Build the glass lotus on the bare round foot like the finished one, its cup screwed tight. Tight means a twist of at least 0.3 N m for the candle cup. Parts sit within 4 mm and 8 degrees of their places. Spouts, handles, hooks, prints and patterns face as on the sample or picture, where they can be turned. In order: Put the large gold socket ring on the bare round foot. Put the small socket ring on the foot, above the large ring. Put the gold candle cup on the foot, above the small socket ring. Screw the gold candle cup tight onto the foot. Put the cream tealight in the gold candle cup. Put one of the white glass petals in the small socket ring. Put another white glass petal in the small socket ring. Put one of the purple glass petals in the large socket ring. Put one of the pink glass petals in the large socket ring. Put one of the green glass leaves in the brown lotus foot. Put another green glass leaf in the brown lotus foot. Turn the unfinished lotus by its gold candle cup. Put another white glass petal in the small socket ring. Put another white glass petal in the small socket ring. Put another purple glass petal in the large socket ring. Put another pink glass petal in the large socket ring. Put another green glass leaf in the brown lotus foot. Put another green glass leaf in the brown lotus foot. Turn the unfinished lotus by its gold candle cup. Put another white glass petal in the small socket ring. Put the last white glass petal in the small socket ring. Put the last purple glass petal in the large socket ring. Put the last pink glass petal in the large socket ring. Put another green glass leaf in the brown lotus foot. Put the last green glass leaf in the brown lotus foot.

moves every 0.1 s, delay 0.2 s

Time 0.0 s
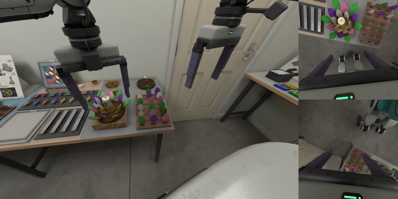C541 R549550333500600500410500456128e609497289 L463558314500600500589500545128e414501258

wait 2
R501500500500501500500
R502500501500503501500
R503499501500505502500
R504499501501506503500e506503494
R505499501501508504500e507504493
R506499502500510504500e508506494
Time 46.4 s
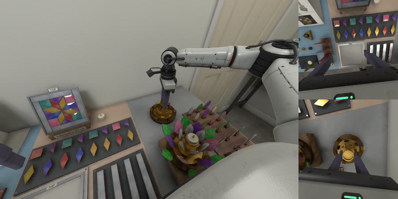C541 R520600354500600499513501599044e587525321 L407567261500600500589500545128e372518198

R500500500500555499500
R500500500500555499500
R500500500500555499500e498496500
R500500500500555499500
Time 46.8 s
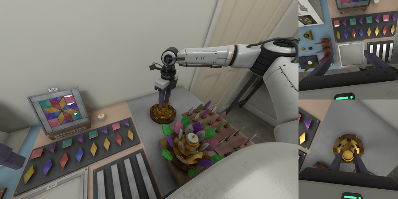C541 R520600354499600500587501549044e587523320 L407567261500600500589500545128e372518198

R500500500500555499500
R500500500500555499500e498496500
R500500500499555499500
R500500500499555499500
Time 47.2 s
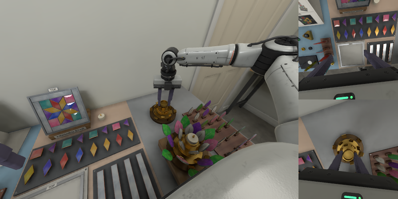C541 R520600354499600500598501479044e586522320 L407567261500600500589500545128e372518198

R500500500499555499500e497494500
R500500500499555499500
R500500500499555499500
R500500500499555499500
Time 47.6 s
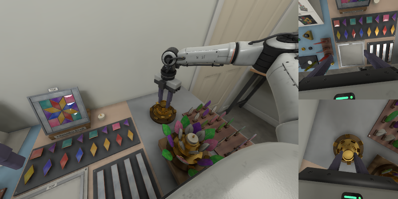C541 R520600354499600500551501414044e586520320 L407567261500600500589500545128e372518198

R500500500499551499500
R500500500499532500500
hold
R500500500499502500500
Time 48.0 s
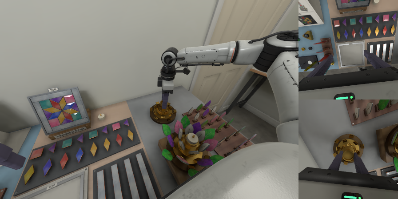C541 R520600354500600501486501401044e586519320 L407567261500600500589500545128e372518198

hold
hold
R500500500499499500510
R500500500499499500508e498497500
R500500500499500500500
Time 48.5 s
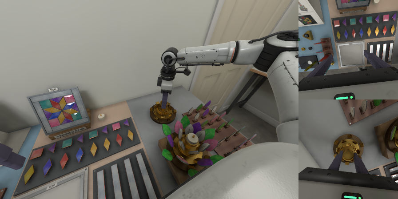C541 R520600354500600501484501401044e586519320 L407567261500600500589500545128e372518198

hold
hold
hold
R500500499499496500500
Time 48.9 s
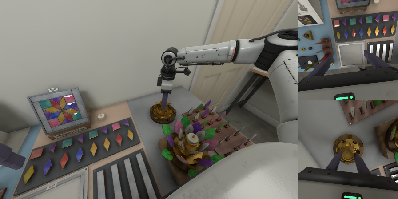C541 R520600354500600500484500401052e586519320 L407567261500600500589500545128e372518198

R500500499500479500500
R500501500500460500500
R500501500500450500500
R500500500500448500500
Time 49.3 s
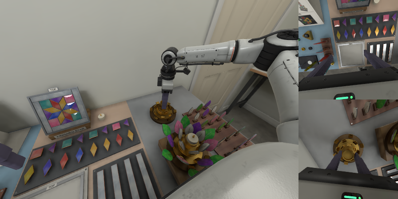C541 R520600354500600500506500400052e586520320 L407567261500600500589500545128e372518198

R500500500500448500500e500501500
R500500500500449500500
R500500500500449501500
R500500500500449501500
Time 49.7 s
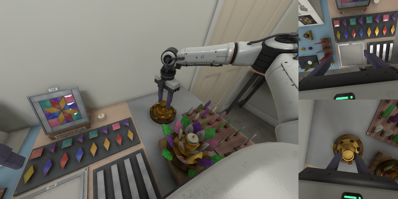C541 R520600354500600499574499433052e586521320 L407567261500600500589500545128e372518198

R500500500500449500500e501501500
R500500500500448500500
R500500500500448500500
R500501500500449501500
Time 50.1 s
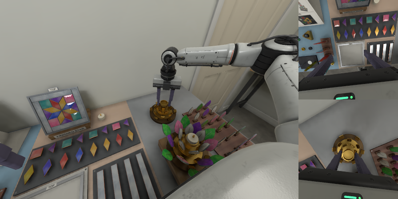C541 R520600354500600499600500503052e586522320 L407567261500600500589500545128e372518198

R500500500500449501500e500500500
R501500500500449500500
R500500500501448500500
R500501500500448501500
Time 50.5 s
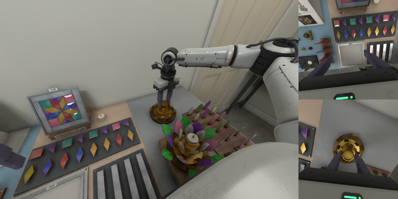C541 R520600354500600499570500572052e586523320 L407567261500600500589500545128e372518198

R500500500500449500500
R500500500500449500500
R499500500500449500500e500500500
R500500501500449500500
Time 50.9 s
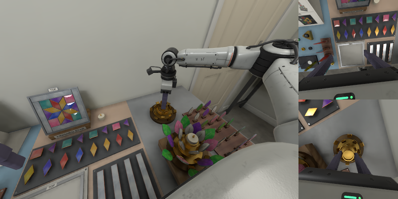C541 R520600354500600500500500600052e587525321 L407567261500600500589500545128e372518198

R500500500500448500500
R500500500500448500500
R500500500500449500500e500500500
R500500500500449500500
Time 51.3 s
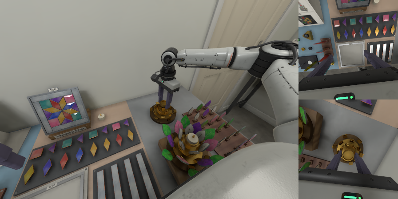C541 R520601354500600500430500571052e587526321 L407567261500600500589500545128e372518198

R500500500500449500500
R500500500500449500500
R500501500500448500500
R500500500500448500500e500500500
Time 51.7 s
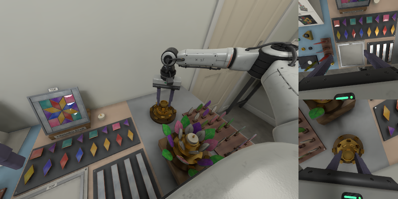C541 R520601354500600500400500502052e587527321 L407567261500600500589500545128e372518198

R500500500500449500500
R500500500500452500500
R500500500500470500500
R500500500
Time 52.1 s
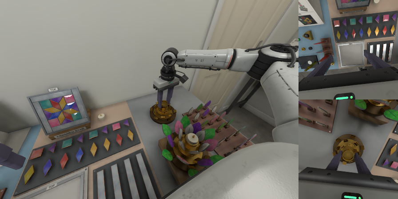C541 R520601354500600500427500432052e587528321 L407567261500600500589500545128e372518198

R500500500500499500500
R500500500500500500488
hold
hold
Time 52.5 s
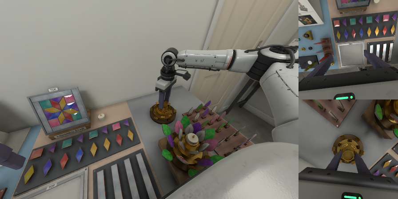C541 R520601354500600500440500420052e587528321 L407567261500600500589500545128e372518198

hold
R500500500500504500500
R500500500500521500494
R500500500500541500500e499497500
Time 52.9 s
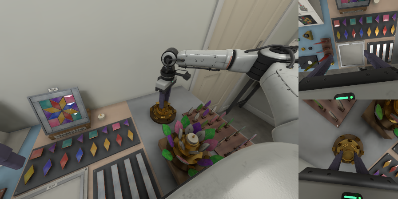C541 R520601354500600500438500421044e587528321 L407567261500600500589500545128e372518198

R500500500500550500500
R500500500500551500500
R500500500500551500500e499496500
R500500500500551500500
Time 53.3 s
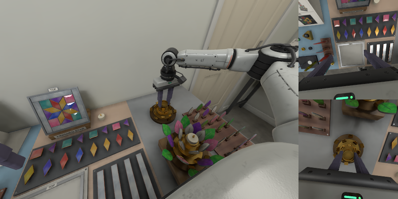C541 R520601354500600500403500478044e587527321 L407567261500600500589500545128e372518198

R500500500500551500500
R500500500499552500500
R500500500499552500500e498495500
R500500500500551500500
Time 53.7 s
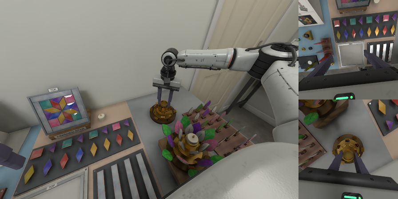C541 R520601354500600500415500552044e587527321 L407567261500600500589500545128e372518198

R500500500500551499500
R500500500499552499500
R500500500499552500500
R500500500499551500500
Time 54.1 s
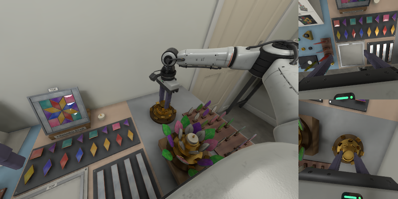C541 R520601354500600500475500597044e587525321 L407567261500600500589500545128e372518198

R500500500499551500500e498495500
R500500500499552500500
R500500500499552500500
R500500500499551500500
